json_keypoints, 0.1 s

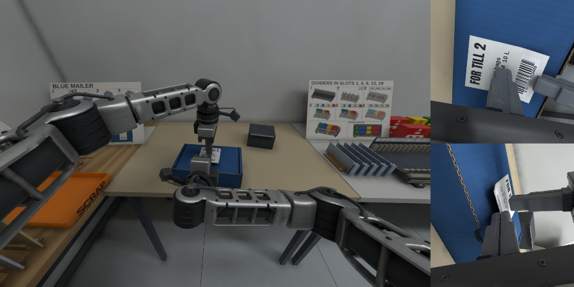R 488 47 85, 95 -7 -31, 31 -2 95, 0. L 544 44 93, 3 0 -100, -100 8 -3, 0. Base. Camera 129 4 402, 83 4 -55, 5 -100 0
{"right": {"points": [374.1, 55.4, 121.9, 484.7, 47.5, 75.1, 491.0, 47.1, 94.1]}, "left": {"points": [540.2, 44.1, 213.2, 533.8, 44.9, 93.0, 553.7, 43.3, 93.6]}, "base": [0.0, 0.0, 0.000]}

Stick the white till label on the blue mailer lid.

{"right": {"points": [374.1, 55.4, 123.4, 483.2, 47.6, 71.8, 492.5, 46.9, 100.3]}, "left": {"points": [539.4, 43.0, 199.9, 533.3, 43.4, 79.7, 553.3, 41.8, 80.3]}, "base": [0.3, 0.1, 0.000]}
